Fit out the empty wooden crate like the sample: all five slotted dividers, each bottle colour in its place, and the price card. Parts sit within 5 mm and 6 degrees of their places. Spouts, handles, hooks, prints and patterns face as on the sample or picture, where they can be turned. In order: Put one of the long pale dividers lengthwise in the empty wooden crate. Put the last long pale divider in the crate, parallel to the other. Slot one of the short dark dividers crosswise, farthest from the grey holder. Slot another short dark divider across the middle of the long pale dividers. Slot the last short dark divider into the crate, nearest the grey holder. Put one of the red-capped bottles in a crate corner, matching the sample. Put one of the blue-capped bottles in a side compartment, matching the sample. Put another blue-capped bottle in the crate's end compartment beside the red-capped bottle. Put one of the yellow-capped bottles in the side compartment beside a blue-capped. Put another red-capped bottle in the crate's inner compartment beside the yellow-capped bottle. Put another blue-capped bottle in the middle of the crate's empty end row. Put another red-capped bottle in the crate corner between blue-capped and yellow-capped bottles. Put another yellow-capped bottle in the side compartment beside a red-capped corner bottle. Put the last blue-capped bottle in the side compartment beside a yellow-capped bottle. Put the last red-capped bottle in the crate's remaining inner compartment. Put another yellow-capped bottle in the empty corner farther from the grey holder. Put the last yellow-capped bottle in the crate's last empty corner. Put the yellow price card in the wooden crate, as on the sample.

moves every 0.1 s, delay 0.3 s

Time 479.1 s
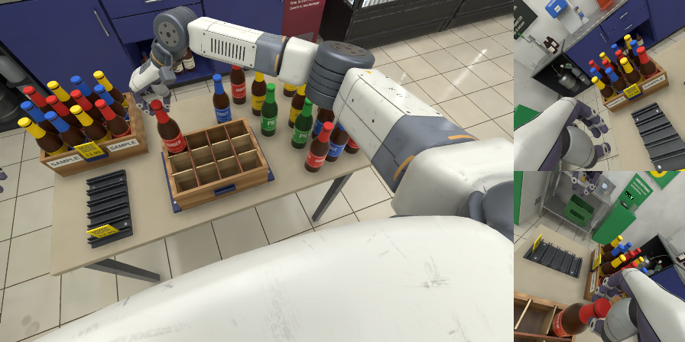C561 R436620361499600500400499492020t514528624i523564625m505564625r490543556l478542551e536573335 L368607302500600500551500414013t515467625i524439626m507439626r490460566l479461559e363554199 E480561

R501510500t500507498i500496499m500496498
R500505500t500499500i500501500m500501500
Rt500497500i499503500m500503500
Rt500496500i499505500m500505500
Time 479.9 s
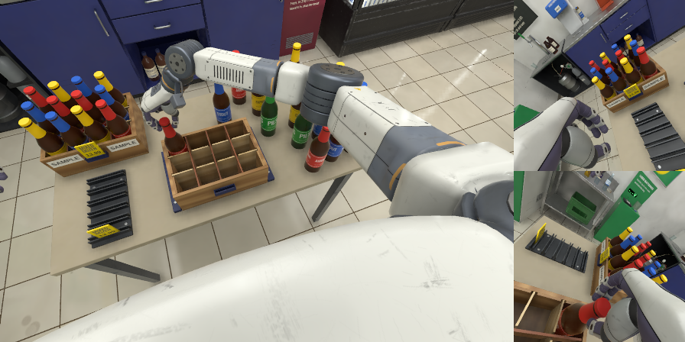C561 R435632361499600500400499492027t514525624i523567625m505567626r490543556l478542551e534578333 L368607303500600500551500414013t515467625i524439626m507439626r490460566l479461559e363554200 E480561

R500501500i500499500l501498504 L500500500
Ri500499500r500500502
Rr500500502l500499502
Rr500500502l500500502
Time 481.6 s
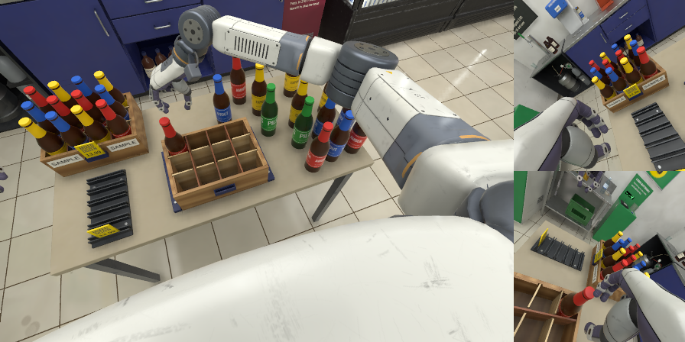C561 R452616366499600501400499492041t515519624i524575626m506575626r490540566l478539559e554571337 L368607303500600500551500414013t515467625i524439626m507439626r490460566l479461559e363554200 E480561

R554502513
R554501513
R554501514500500499500
R553502514
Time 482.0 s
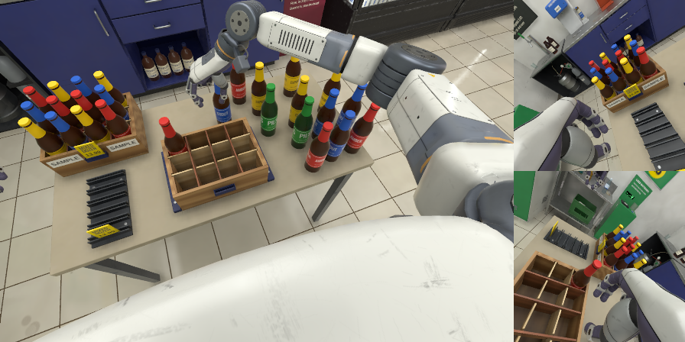C561 R472616370499600500400499491041t515519624i524575626m506575626r490540566l478539559e568571336 L368607303500600500551500414013t515467625i524439626m507439626r490460566l479461559e363554200 E480561

R553501513
R554501513e530493488
R555501514499499499500
R553501514
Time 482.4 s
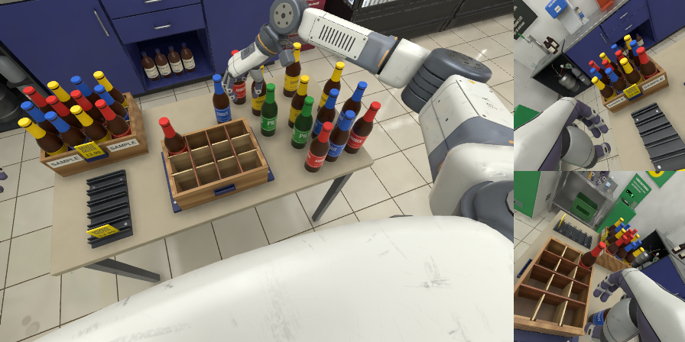C561 R498617377499600501400499491041t515519624i524575626m506575626r490540566l478539559e586571330 L368607303500600500551500414013t515467625i524439626m507439626r490460566l479461559e363554199 E480561

R553502513
R553502513
R554501513
R554502513
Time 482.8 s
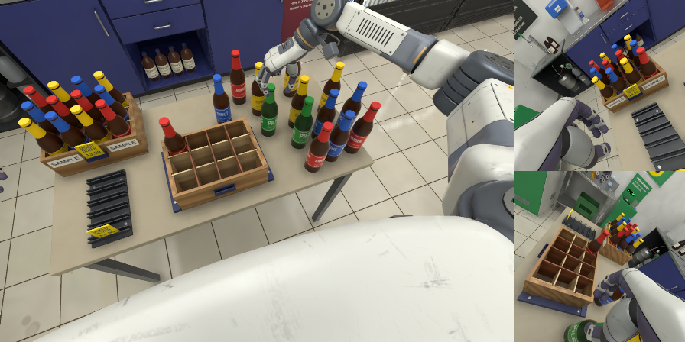C561 R518617382500600500400500491041t515519624i524575626m506575626r490540566l478539559e594569326 L368607303500600500551500414013t515467625i524439626m507439626r490460566l479461559e363554200 E480561

R553505513e510494495
R548508512
R541509511
R530509508
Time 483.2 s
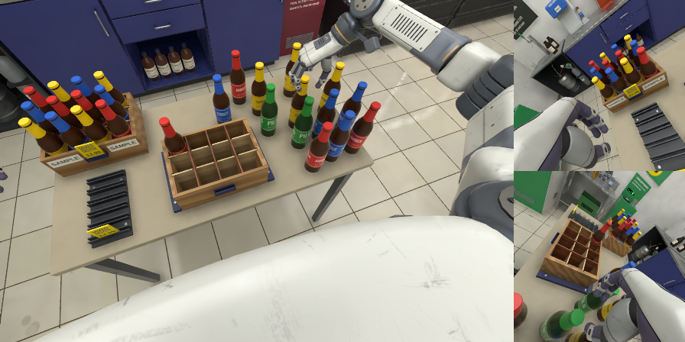C561 R541618387500600500400500491041t515519624i524575626m506575626r490540566l478539559e602568321 L368607303500600500551500414013t515467625i524439626m507439626r490460566l479461559e363554200 E480561

R519507505
R510504502
R504502501
hold
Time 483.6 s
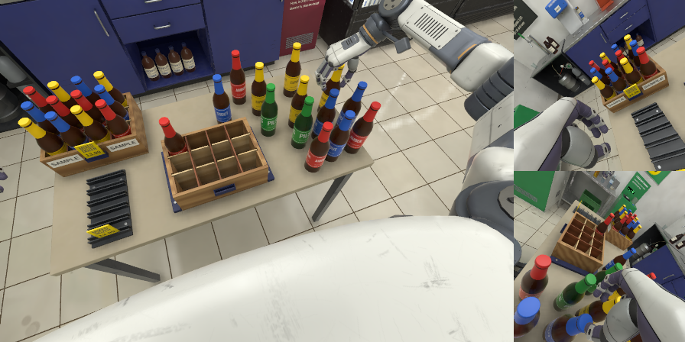C561 R559622392500600500400500491041t515519624i524575626m506575626r490540566l478539559e603567320 L368607303500600500551500414013t515467625i524439626m507439626r490460566l479461559e363554199 E480561

hold
hold
hold
R499507500t500501500i500499500m500499500
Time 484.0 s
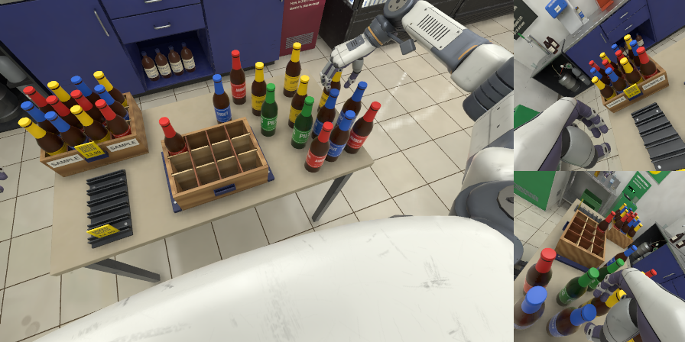C561 R561623392500600500400500491041t515519624i524575626m506575626r490540566l478539559e603567320 L368607303500600500551500414013t515467625i524439626m507439626r490460566l479461559e363554200 E480561

R499515500t500505500i500495500m500495500
R500522500t500507499i500496499m500496499
R501523500t500504500i500495500m500495500
R500518500t500503500i500495500m500495500
R500513500m500495500
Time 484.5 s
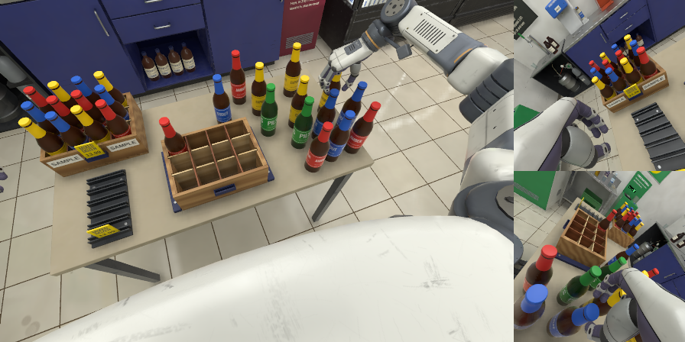C561 R561628392500600500400500491034t515523624i524571625m506572625r490540566l478539559e602570321 L368607303500600500551500414013t515467625i524439626m507439626r490460566l479461559e363554200 E480561

R500507500t500503500i500495500m500495500
R500503500t500503500i500495500m500495500
Rt500504500i500497500m500498500
Rt500505499i499497499m500497499
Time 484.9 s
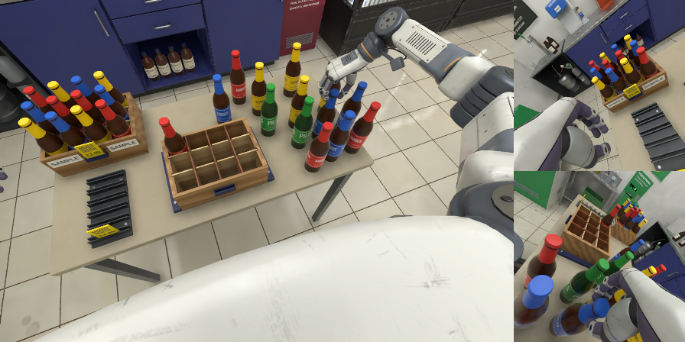C561 R561634392500600500400500490026t515525624i524567625m506567625r490540566l478539559e601572321 L368607303500600500551500414013t515467625i524439626m507439626r490460566l479461559e363554200 E480561

Rt501516496i499493498m500493497r500501498l501501498
Rt502525491i498488495m499488494r500500497
Rt502526490i498486495m499487494r500500497l501500497
Rt502527490i498485495m499486494r500500497l501500497
Rr500500497
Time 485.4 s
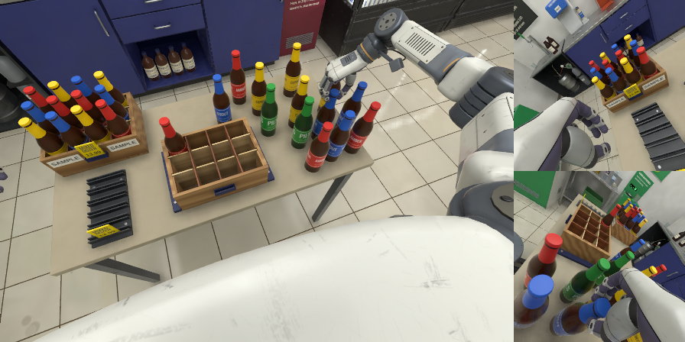C561 R561634392500600500400500490021t515528624i524564625m506564625r490541564l479540558e601572321 L368607303500600500551500414013t515467625i524439626m507439626r490460566l479461559e363554200 E480561

R500494500r500500497l500500498
R500485500r500500497l500500498
R500469501
R499454500500499500500t503527490r500501497l500501498e508480499
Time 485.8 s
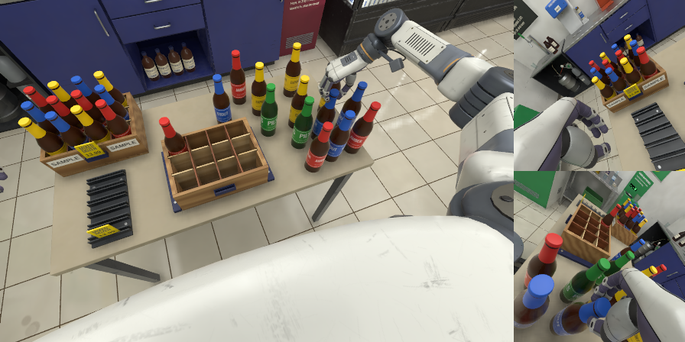C561 R561634392500600499400500491020t515528624i525564625m506564625r490540561l479539555e601572321 L368607303500600500551500414013t515467625i524439626m507439626r490460566l479461559e363554200 E480561

R499443499e508477500
R499440499e506478501
R499441500r499501499l500501499e503480501
R499442500500499500500
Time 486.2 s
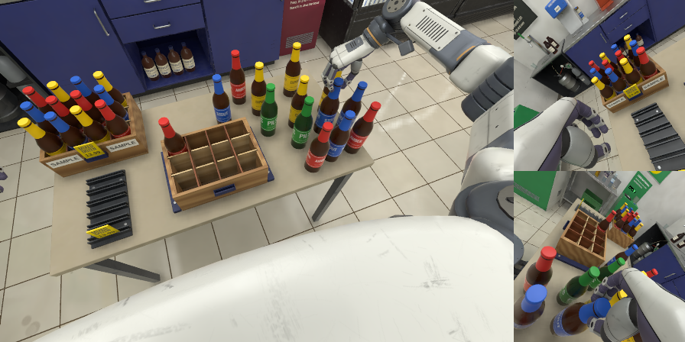C561 R561617392500600500401500490020t515528624i525563625m506564625r491541557l479540552e604565320 L368607303500600500551500414013t515467625i524439626m507439626r490460566l479461559e363554199 E480561

R498443499
R494444497r500502499l500501499
R486446492
R477451486
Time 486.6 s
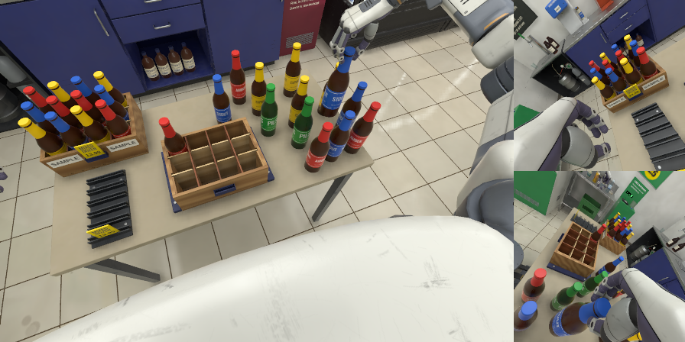C561 R561596392500600500401500489020t515528624i525563625m506564625r490542557l478541552e604559321 L368607303500600500551500414013t515467625i524439626m507439626r490460566l479461559e363554199 E480561

R467463480500499500500e500488501
R459476475
R454491473
R452502472
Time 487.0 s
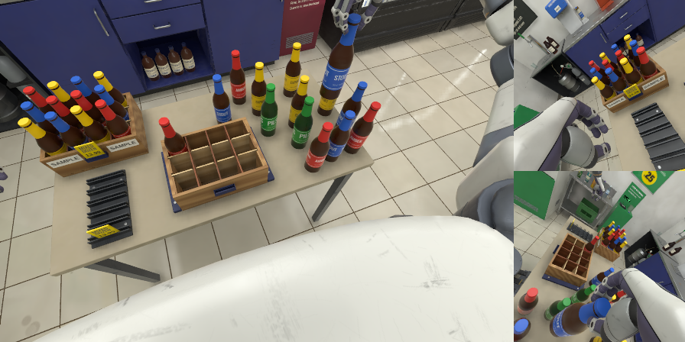C561 R554576388500600500401500489020t515528624i525563625m506564625r490543556l478542551e603553323 L368607303500600500551500414013t515467625i524439626m507439626r490460566l479461559e363554199 E480561

R453510472
R453513472
R455514473500499501500e494506504
R455514473e490504507
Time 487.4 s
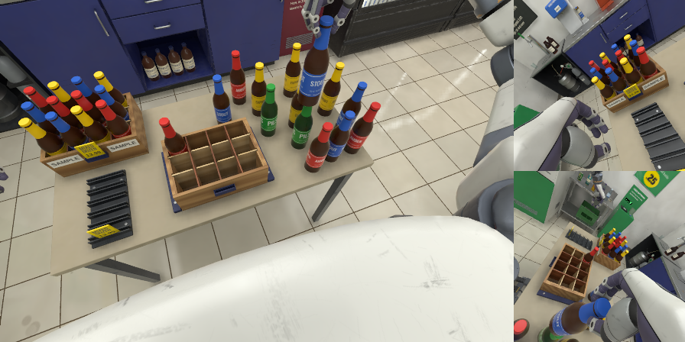C561 R532575375501600500401501488020t515528624i525563625m506564625r490543556l478542551e603554323 L368607303500600500551500414013t515467625i524439626m507439626r490460566l479461559e363554199 E480561

R453514472e488505508
R454513472t504527490i497485495
R454514472
R454514472
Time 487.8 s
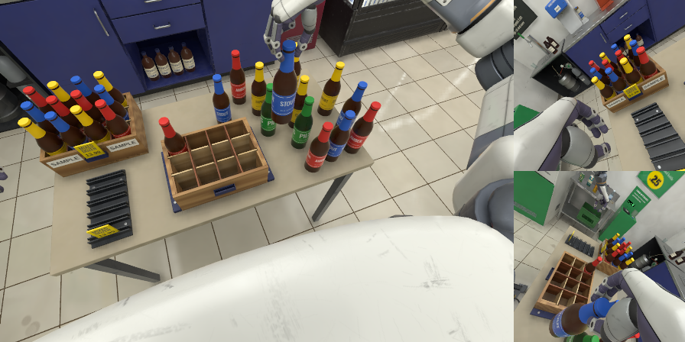C561 R515580366500600500401500487020t515528624i525563625m506564625r490543556l478542551e601555324 L368607303500600500551500414013t515467625i524439626m507439626r490460566l479461559e363554199 E480561

R454514473500499500500
R453514472
R454514472e471507512
R455514472e470506511
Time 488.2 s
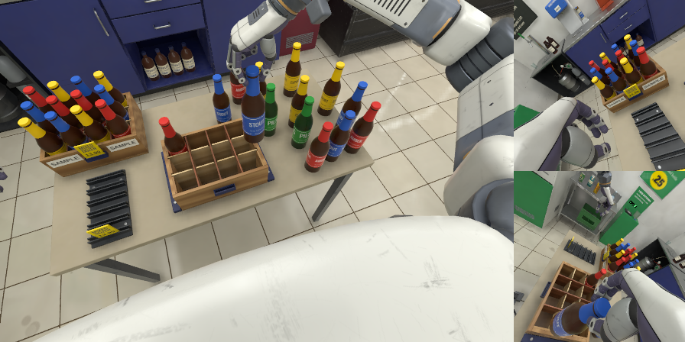C561 R496587354500600500401500487020t515528624i524563625m506564625r490543556l478542551e593559329 L368607303500600500551500414013t515467625i524439626m507439626r490460566l479461559e363554199 E480561

R457513474e468507510
R459514475e467507509
R468515481e473506506
R477517487
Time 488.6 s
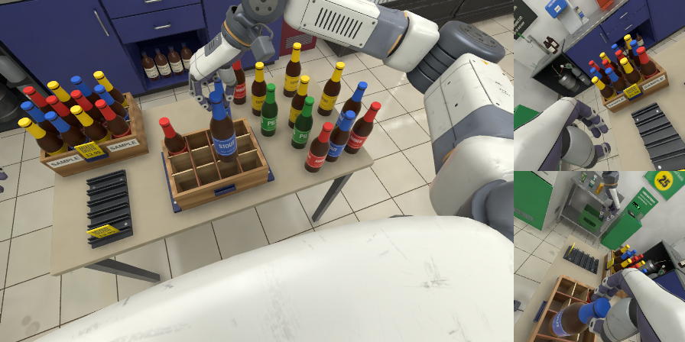C561 R474595341501600500401501486020t516528624i524563625m506564625r490543556l478542551e576563335 L368607303500600500551500414013t515467625i524439626m507439626r490460566l479461559e363554199 E480561

R489515493
R497510497
hold
R500500499
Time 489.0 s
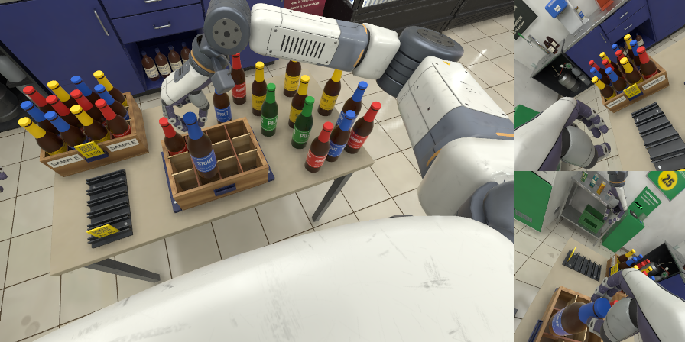C561 R464601335501600500401501486020t516528624i524563625m506563625r490543556l478542551e569565337 L368607303500600500551500414013t515467625i524439626m507439626r490460566l479461559e363554199 E480561

hold
R500498499500499500500
hold
hold
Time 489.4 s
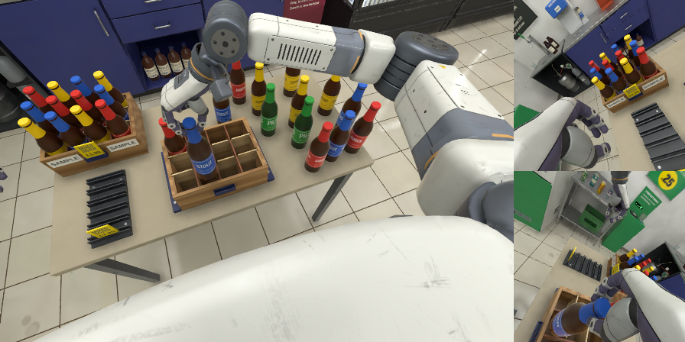C561 R463603335500600500401500486020t516528624i524563625m506563625r490543556l478542551e567567337 L368607303500600500551500414013t515467625i524439626m507439626r490460566l479461559e363554199 E480561

hold
R500498500
R499501500
R499506501500500501500
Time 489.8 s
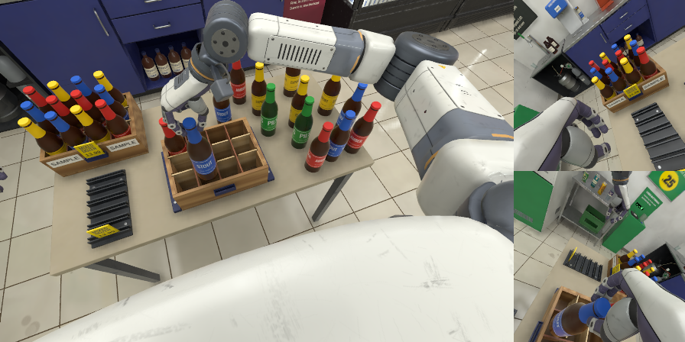C561 R464603335500600500401500485020t516528624i524563625m506563625r490543556l478542551e568567337 L368607303500600500551500414013t515467625i524439626m507439626r490460566l479461559e363554199 E480561

R500513501
R501518501
R501524500500501500500
R500532499
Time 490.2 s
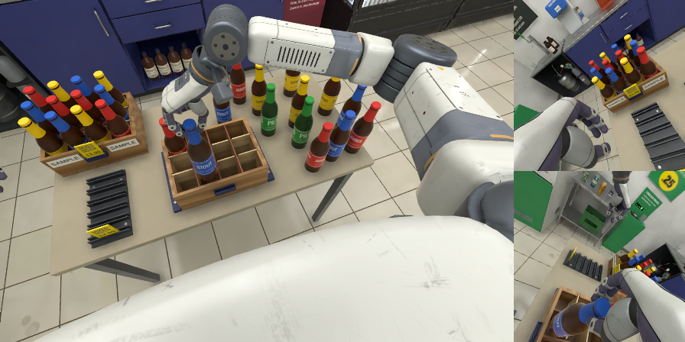C561 R463605335500600500401500485020t516528624i524563625m506563625r490543556l478542551e568568337 L368607303500600500551500414013t515467625i524439626m507439626r490460566l479461559e363554199 E480561

R500537499
R500537499
R500531499e500512495
R500523499m500488495e500508497
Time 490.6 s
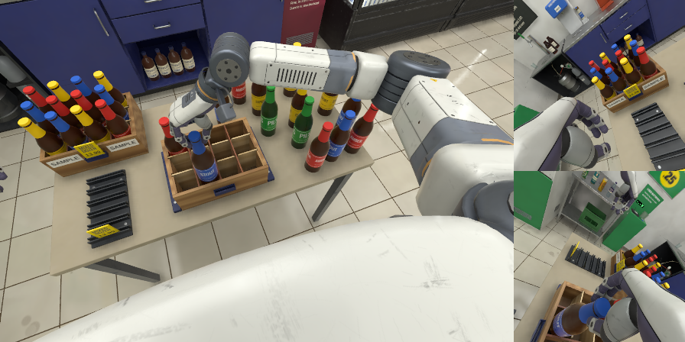C561 R463618335500600499401500486020t516528624i524563625m506563625r490543556l478542551e568574335 L368607303500600500551500414013t515467625i524439626m507439626r490460566l479461559e363554199 E480561

R500514500t501514496i498492498m500494498e500504498
R500508500t500499500i500499500m500499500
R500503499t500498500i500502500m500502500
Rt500496500i500504500m500504500
